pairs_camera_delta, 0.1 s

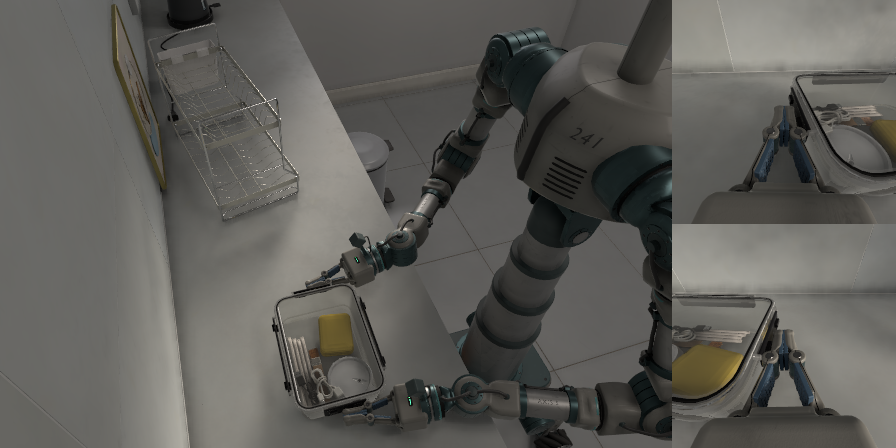R -51 137 1108, -91 38 -15, -39 -70 60, 0. L 27 351 919, -98 18 2, -12 -75 65, 0. Base. Camera 1778, 0 -66 -75

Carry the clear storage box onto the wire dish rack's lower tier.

R: position x=+3 y=+6 z=-5 rotation rx=-0.2 ry=-0.1 rz=-0.2 | L: position x=-2 y=-6 z=+6 rotation rx=+0.1 ry=+0.0 rz=+0.2 | base forward=+0 left=+0 turn_left=+0.0
